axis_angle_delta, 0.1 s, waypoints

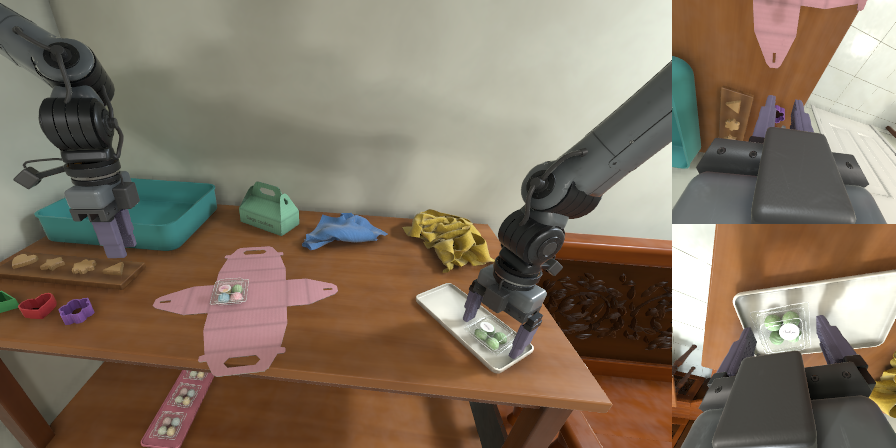R 262 -428 26, 0 0 -100, 76 65 0, 88. L 203 249 161, 0 0 -100, -97 -24 0, 25. Base. Camera -198 -188 474, 87 12 -48, 16 -99 4

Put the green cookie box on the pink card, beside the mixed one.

right position: 0.0 0.0 0.0; rotation: -0.01 0.06 -1.00 0.3; gripper: 8.3
left position: -0.1 0.0 0.0; rotation: 0.80 -0.05 0.60 0.5
base: 0.0 0.0 0.0
